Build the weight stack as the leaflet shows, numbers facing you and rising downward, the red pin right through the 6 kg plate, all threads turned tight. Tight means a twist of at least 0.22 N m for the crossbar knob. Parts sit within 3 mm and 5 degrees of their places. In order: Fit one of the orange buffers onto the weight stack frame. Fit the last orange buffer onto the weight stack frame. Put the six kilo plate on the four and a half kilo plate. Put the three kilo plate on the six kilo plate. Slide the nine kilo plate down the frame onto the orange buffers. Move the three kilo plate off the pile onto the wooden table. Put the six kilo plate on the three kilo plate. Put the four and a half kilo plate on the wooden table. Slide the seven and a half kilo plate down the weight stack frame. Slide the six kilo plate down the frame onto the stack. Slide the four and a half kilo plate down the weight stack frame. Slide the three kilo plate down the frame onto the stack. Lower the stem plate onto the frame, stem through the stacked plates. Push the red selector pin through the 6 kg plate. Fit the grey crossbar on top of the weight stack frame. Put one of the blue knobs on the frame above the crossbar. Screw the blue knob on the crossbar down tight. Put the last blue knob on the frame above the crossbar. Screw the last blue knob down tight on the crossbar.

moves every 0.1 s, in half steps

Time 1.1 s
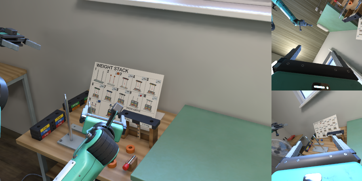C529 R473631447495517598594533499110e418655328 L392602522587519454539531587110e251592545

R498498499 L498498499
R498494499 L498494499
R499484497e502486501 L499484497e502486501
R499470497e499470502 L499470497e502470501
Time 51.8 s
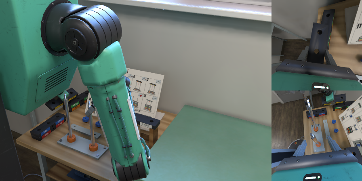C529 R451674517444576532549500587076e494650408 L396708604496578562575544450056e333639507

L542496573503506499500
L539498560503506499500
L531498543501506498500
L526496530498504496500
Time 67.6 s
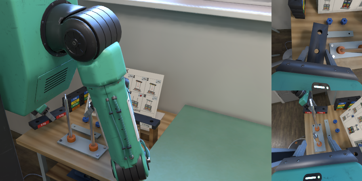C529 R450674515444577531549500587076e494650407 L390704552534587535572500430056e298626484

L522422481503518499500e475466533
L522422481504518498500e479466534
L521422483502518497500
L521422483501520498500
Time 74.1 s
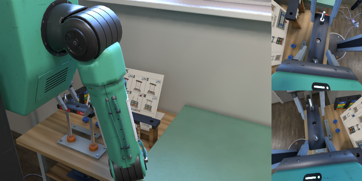C529 R448675516445577532550500587056e492650408 L423674530547584473451500413070e310618522

L453506523488500479500
L463506518490500479500
L480502511495500487500
hold
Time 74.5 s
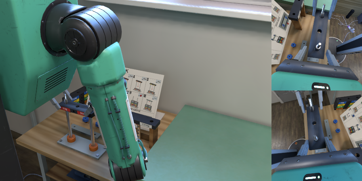C529 R448675516445577532550500587056e492650408 L417676533556577468451500413070e301612519

hold
L501498496500500500460
L501498496500500500460
L499498497502500501460
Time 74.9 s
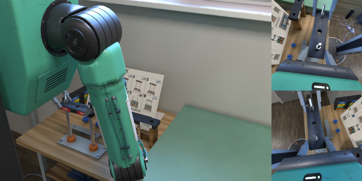C529 R448675516445577532550500587056e492650408 L417676533556576468451500413056e301612518

L499498497502500501490
R499496497 L499500497500500500490
R499514497 L499512497500500500490
R501542498 L499530497
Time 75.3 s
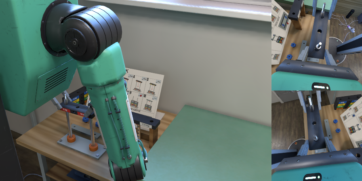C529 R448677516444577532550500587056e491650408 L417678533556577469451500413056e301612518

R501570498 L499554497
R502582497 L499570497
R501588496 L501582496
R501588496 L501584496
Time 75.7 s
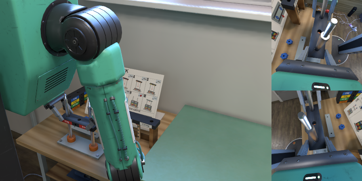C529 R448694516444576531549501587056e489651406 L417693533556577469451500413056e306619515

R502586497 L501582496
R502584497e498500511 L501580496
R502568497 L501566496
R502552497 L502550497
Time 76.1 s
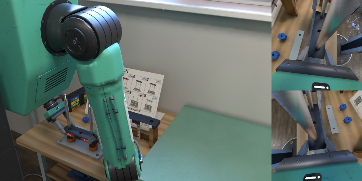C529 R448712516444576531549501587056e488651408 L416711533556577469451500413056e312626512

R503534499 L502532497
R501524498 L501524496
R502520497 L501520496
R502520497 L501518496
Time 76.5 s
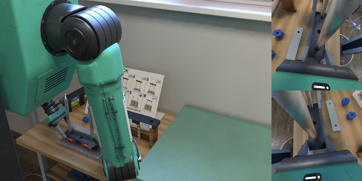C529 R448720515444577531549501587056e487651409 L417718533556576469451500413056e316629510

R501510498 L499512497
hold
hold
R501506498501500498518 L499510497502500501518
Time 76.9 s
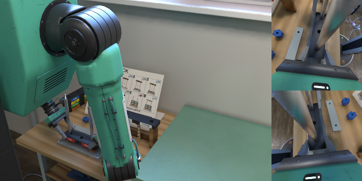C529 R448720515444576531549501587056e486651410 L417719533557576468451500413056e317630510

hold
hold
hold
R504484491 L494482498
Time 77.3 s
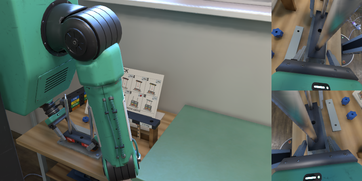C529 R448721516444577531549500587074e486651410 L417720533556576469451500413074e317630510

R513458487 L486458503
R516428487 L479438510499492504506
R510406492 L474426516499480509500
R505394496e521496488 L473422518499472512500
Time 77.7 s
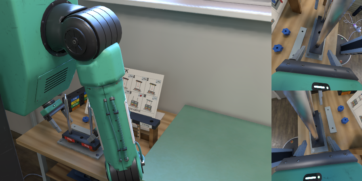C529 R450707514444577532549500587074e489650405 L413709536556578473457499410080e309624511

R501390496e521496495 L473424518499468512500
R499388497e518498502 L477432523499466512500
R499394497 L484446530499464512500
R498408499 L493462542499464512500
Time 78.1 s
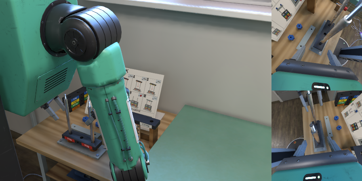C529 R450681514445577532550500587074e493650405 L407694542553584488485495401080e299615512

R498432499 L501480554500466510500
R500458500 L510496567502466508500
R501482498 L517510577500464507500
L524520585500464507500
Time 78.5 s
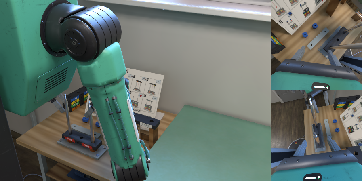C529 R450674515444577532549500587074e494650407 L410694558550587501512494401080e303618514

L528528590501466506500
L526530596504464505500
L524528599504464505500
L519520600502464504500
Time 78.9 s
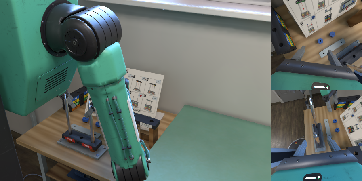C529 R450674514444577532549500587074e494650407 L415701579544589514537496407080e317626517

L513512601503464502500
L505500603503464502500
L497490603504464501500
L490478602507462500500
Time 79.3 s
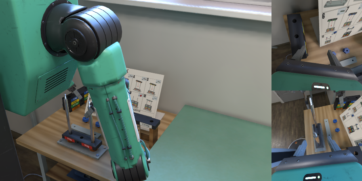C529 R450674515444577532549500587074e493650407 L415701602538588527561498421080e330629522

L484470601507462500500
L479472597506466499500
L480482593504468498500
L486500570504474498500
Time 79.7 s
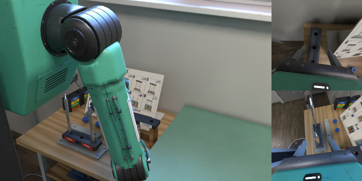C529 R450674514444577532549500587074e493650407 L412697621531587538577500436080e338628529

L496522531
L497528505
L499512497502500501500
hold
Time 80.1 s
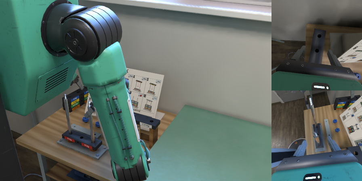C529 R450674514444577532549500587074e493650407 L411701626530587540580500441080e343628530

hold
R501498498 L501498496
L503508495500500500496
L506526495
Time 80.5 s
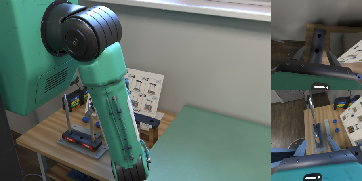C529 R450674515444577532549500587074e493650407 L411703625529587540581500441076e343629530

L508538496
L508538496
L504532498
L502530497
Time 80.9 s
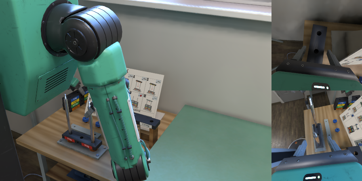C529 R450674515444577532549500587074e494650407 L412710625530587540580500441076e349630530

L499520497
L499506497
hold
L501498496500500500460
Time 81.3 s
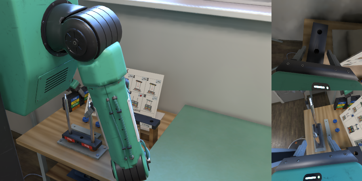C529 R450674515444577532549500587074e493650407 L412713625530587540580500441076e350630530

L499498497500500500460
L501496498500500500460
L502496497503500499490
L501496498503500499490
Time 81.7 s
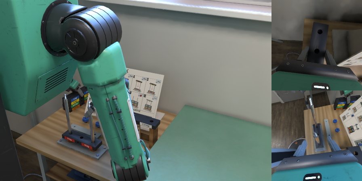C529 R450674515444577532549500587074e493650407 L412713625530586541581500441056e350630529

L501496498500500500490
hold
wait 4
L499484494500504500500
L491472489500508500500
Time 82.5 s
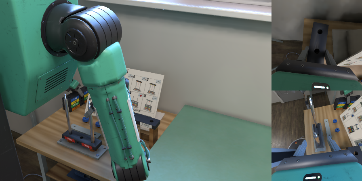C529 R450674515444577532549500587074e493650407 L412713625530587540580500440056e350630529

L478470475503512499500
L465476459503514499500
L456486436503514499500
L457494429503512499500
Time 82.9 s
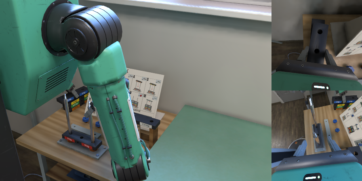C529 R450674515444577532549500587074e494650406 L405711617533587537573500432056e337631524

L465492420501514498500
L477480416501516498500
L486468415501516498500
L490468413501518498500
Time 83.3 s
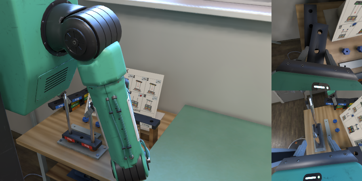C529 R450674515444577532549500587074e494650407 L400710599537587532565500424056e321630515

L487482416501518498500
L483504425503516499500
L479526439501512498500
L480540452501508498500
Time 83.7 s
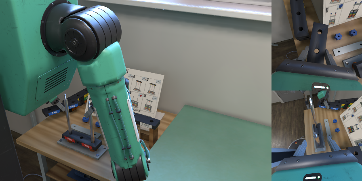C529 R450674515444577532549500587074e494650407 L396713583542587528556500417056e312628508

L477548463500508500500
L479546471500508500500
L480534494
L486520510
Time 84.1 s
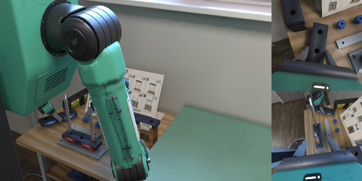C529 R450674515444577532549500587074e494650407 L392725578543587526552500415056e312629507

L492512512
L496508502
L499500497
hold
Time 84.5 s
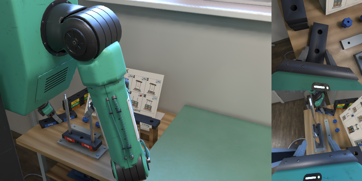C529 R450674515444577532549500587074e494650407 L391728581543587526552500415056e315630508

hold
hold
L501500496500500500518
hold
hold
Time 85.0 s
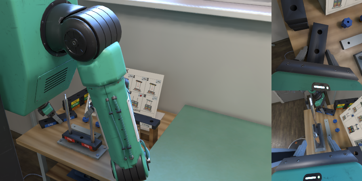C529 R450674514444577532549500587074e494650407 L391728580543587526552500415074e315630508

hold
L499484497
L499454497
L513434509502494501506
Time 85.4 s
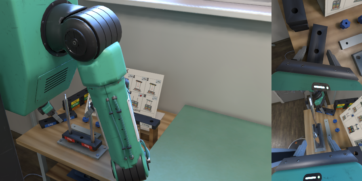C529 R450674515444577532549500587074e493650407 L391724580543587526552500415074e312628508

L538434533502482501500
L560438546500472500500
L569440548500466500500
L562444555500468500500
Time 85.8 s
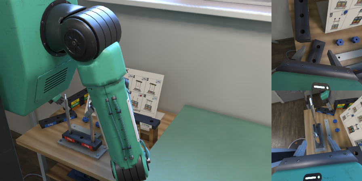C529 R450674514444577532549500587074e494650407 L400712588538587532564500423080e319632509

L546450575500476500500
L530458594502482501500
L522464605502486501500
L520476606500490500500
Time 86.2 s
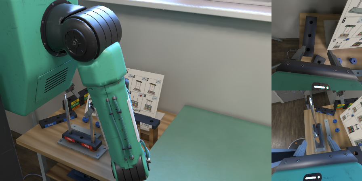C529 R450674514444577532549500587074e494650407 L409703605532587538577500436080e333633519

L519486600501490498500
L514502575501492498500
L507524536
L503530507
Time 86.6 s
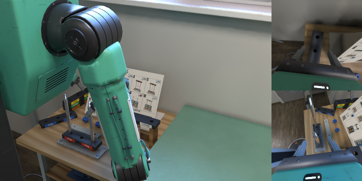C529 R450674515444577532549500587074e493650407 L412703625530587540580499440080e345630528

L499516497
L499500497502500501500
L499498497
hold
